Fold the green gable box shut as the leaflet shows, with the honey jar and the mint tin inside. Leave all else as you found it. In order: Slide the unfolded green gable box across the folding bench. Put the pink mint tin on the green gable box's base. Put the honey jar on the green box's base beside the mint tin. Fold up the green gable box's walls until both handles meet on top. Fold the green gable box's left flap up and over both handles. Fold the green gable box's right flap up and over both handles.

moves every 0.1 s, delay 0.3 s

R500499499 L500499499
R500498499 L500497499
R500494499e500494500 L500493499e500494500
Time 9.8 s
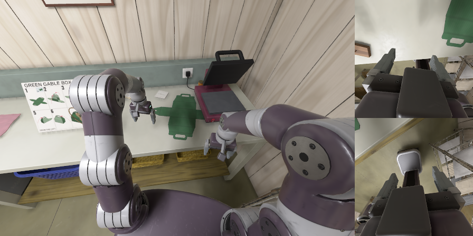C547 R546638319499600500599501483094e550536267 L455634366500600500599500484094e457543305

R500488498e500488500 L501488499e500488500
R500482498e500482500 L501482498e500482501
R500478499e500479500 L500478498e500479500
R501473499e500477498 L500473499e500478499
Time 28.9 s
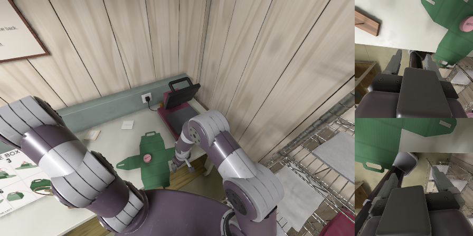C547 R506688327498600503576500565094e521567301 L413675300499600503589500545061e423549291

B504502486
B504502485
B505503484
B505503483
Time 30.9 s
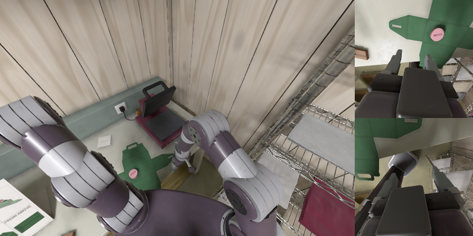C547 R506688327497600503576500565094e520567301 L413675300499600503589500545061e423549290

B502501493
B502501495
B501501496
B501500497
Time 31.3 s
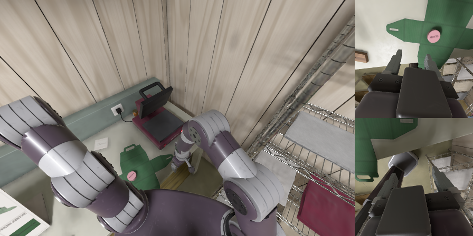C547 R506688327498600503576500565094e521567301 L413675300499600503589500545061e424549291

hold
hold
hold
hold
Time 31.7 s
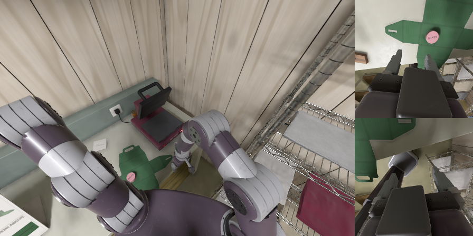C547 R506688327498600503576500565094e521567301 L413675300499600503589500545061e423549291

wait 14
B501500497
B503499486
B505499469
B508498452
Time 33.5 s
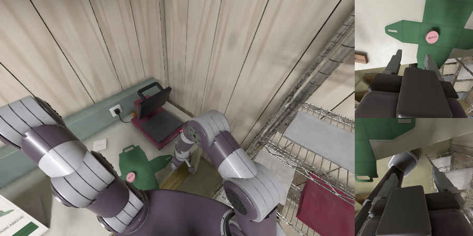C547 R506688327498600503576500565094e521567301 L413675300499600503589500545061e423549291

B510497441
B512497436
B511497438
B510497445
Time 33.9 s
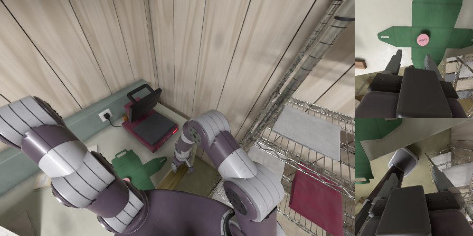C547 R506688328498600503576500565094e520567302 L414675300499600503589500545061e423549289

B507498459
B504499475
B502501488
B505504484
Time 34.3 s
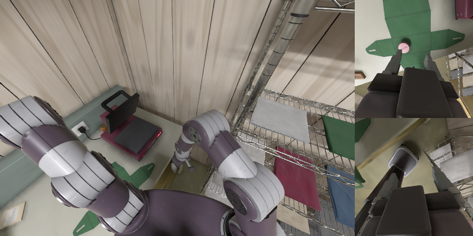C548 R506688327497600503576500565094e520567300 L413675300498600503589500545061e422549289

B511508468
B516512451
B519514441
B519514439
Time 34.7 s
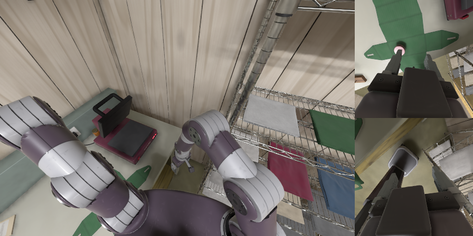C547 R505687328498600504576500565094e520567302 L413675301499600503589500545061e423549291

B517513444
B514510456
B509506473
hold
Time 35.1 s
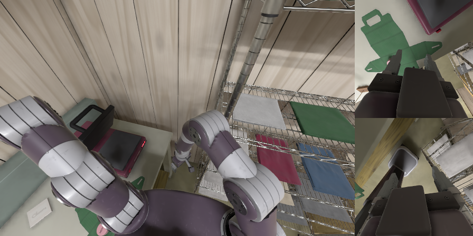C548 R506688327498600503576500565094e521567299 L413676300499600503589500545061e423549287

hold
hold
hold
hold
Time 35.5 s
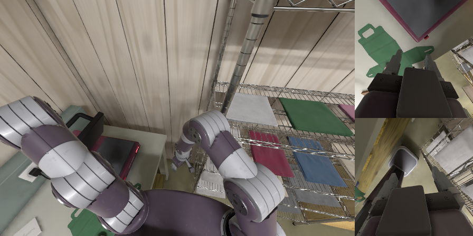C548 R506688327497600503576500565094e521567300 L413675299499600503589500545061e424549290

hold
hold
hold
hold
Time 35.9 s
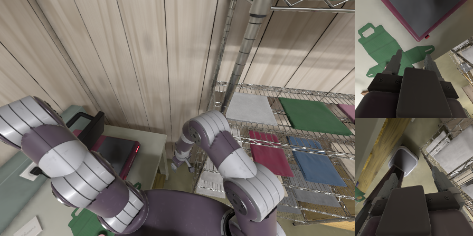C547 R506688328498600503576500565094e521567301 L413675300499600503589500545061e423549291

L496499495
L489499491500499500500
L478499484500497500500
L468499479501496501500
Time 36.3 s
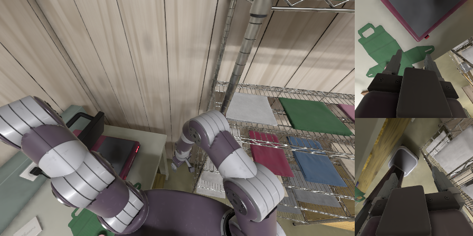C547 R506688327498600503576500565094e521567301 L413675300499600503589500545061e423549291

L463499477501496501500
L462499477501496502500
L459500480502496502500
L452500486504496504500
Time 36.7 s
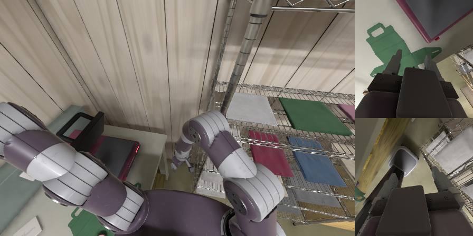C547 R506688327497600503576500565094e521567301 L402675293498600504587499549061e416549286

L446501494506496505500
L443502505509497507500
L441502512511497508500
L442501515512498509500
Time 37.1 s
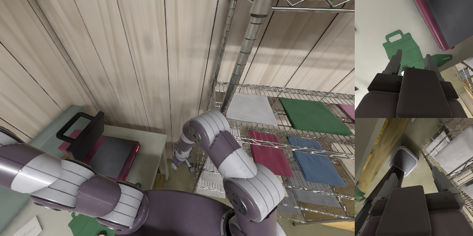C547 R506688328497600503576500565094e521567301 L383676286494599509584500554061e407551277

L444501519512498509500
L447501524512499509500
L452502529512499509500
L456503533512499509500
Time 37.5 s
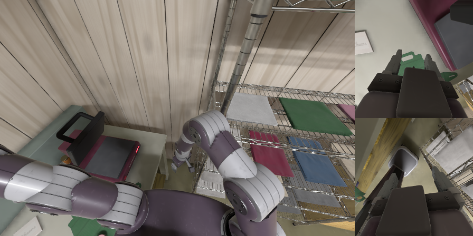C547 R506688327498600503576500565094e521567301 L358678291484596524582499557061e399559273

L459503535511500508500
L463504535511500507500
L468505534510500504500
L472507533509499501500
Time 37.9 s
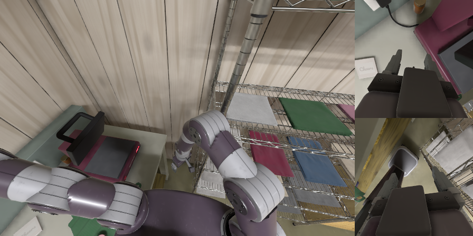C547 R506688328497600503576500565094e521567301 L338680304473588539582499558061e392569275

L477508531507499500500
L481507528506500500500
L486505522505500499500
L491503515504500499500
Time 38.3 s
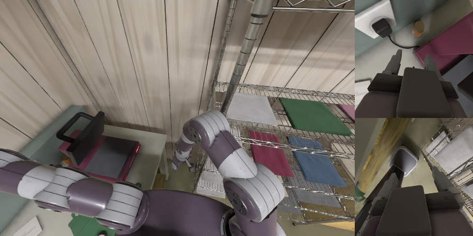C547 R506688327497600503576500565094e521567301 L325684317470581550582494558061e386581279

L496500509
L499499503
hold
hold
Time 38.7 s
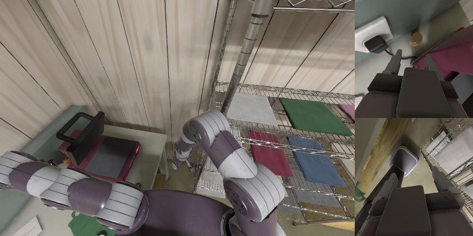C547 R506688327498600503576500565094e522567301 L319686326472579555581490557061e383591282

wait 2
L502499500
hold
L501498500
hold
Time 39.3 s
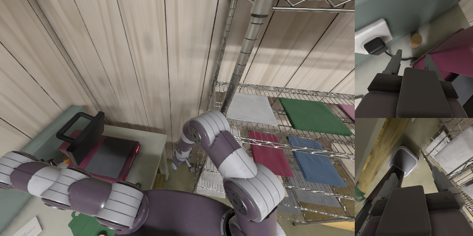C547 R506688327498600503576500565094e521567301 L318686326471579555582490557061e383592283

hold
hold
L500501501501499500495
L499503503
L497507506500498500500
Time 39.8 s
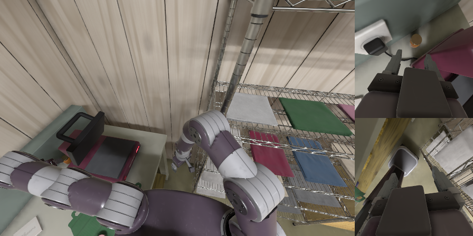C547 R506688327498600503576500565094e521567301 L318686326471579555582490557061e383592283

L494511510500497500500
L493514512
L493514513500498500500
L494514513
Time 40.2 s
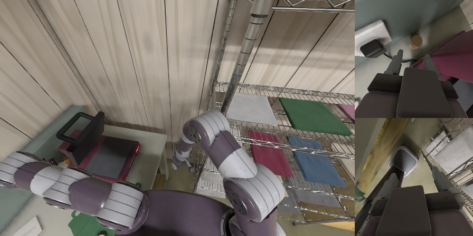C547 R506688327498600503576500565094e521567301 L317689329470578555580489559056e383595284

L496513513501498501500
L497511511
L498509509
L499506506500500500500
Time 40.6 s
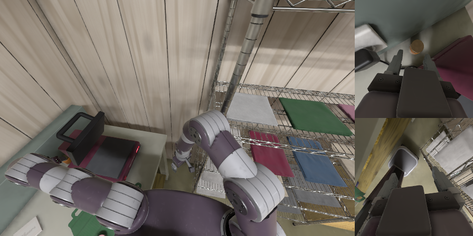C547 R506688327498600503576500565094e522567301 L313696335470578554579489561056e382604287

L501503503
L501501501
hold
hold
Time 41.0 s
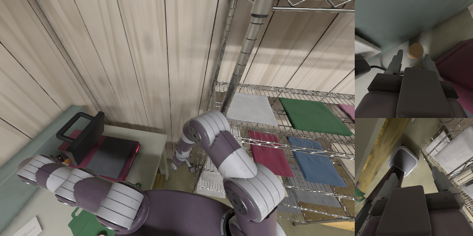C547 R506688327498600503576500565094e522567301 L312700338469578554578489561056e383612290

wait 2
L502498499
hold
L502498498
hold
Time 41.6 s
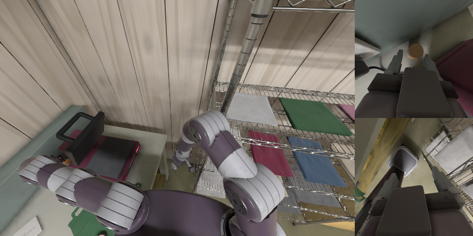C547 R506688327498600503576500565094e522567301 L312700339469578554578489561056e383613290

hold
hold
L501501501
L500503503
L500506504
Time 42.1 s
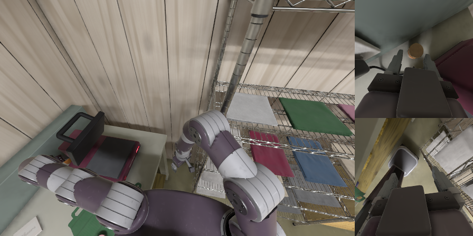C547 R506688327498600503576500565094e522567301 L312700339469578554578489561056e383612290

L499509505
L499509505
L499507505
L500506505
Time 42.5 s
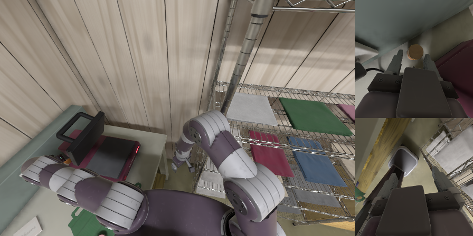C547 R506688327498600503576500565094e521567301 L312702340469578554578489561056e383616290

L500506505
L500504503
L501503502
hold
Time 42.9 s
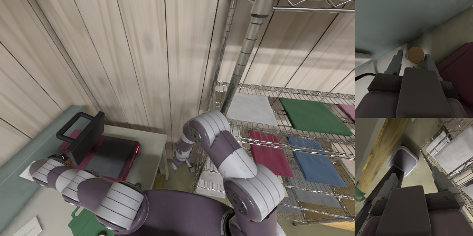C547 R506688327498600503576500565094e522567301 L311706343469578554578489561056e384624291

L502499499
hold
L502498498500500500479
hold
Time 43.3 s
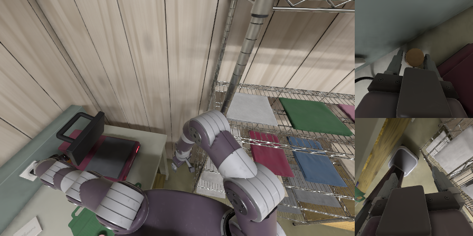C547 R506688327498600503576500565094e522567301 L310708344469578554578489561056e386629292

hold
hold
hold
hold
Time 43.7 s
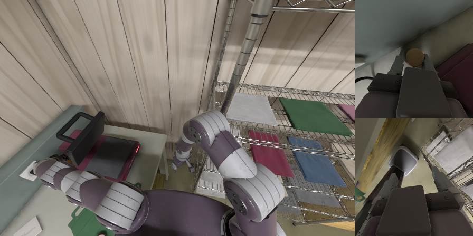C547 R506688327498600503576500565094e521567301 L310708344469578554578489561047e385630292

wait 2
R499499499500499500500 L502497498
R497499498500498500500 L503494496
R493499497500496500500 L504490494
R490499496500494500500 L504486491
R487498496500492500500 L505482488
R486498495500491500500 L506479487
R485498495500491501500 L507478485
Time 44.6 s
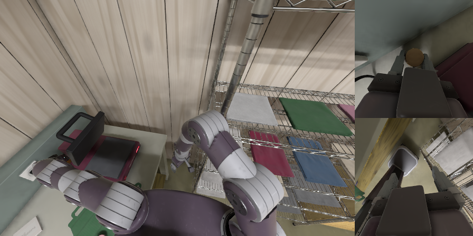C547 R504688327498600503574500568094e521567300 L311707343469578554578489561046e385625291

R485498495500491501500 L508477483
R484498495500491500500 L509476481
R484498496500491500500 L510475479
R485499495500491500500 L513476476
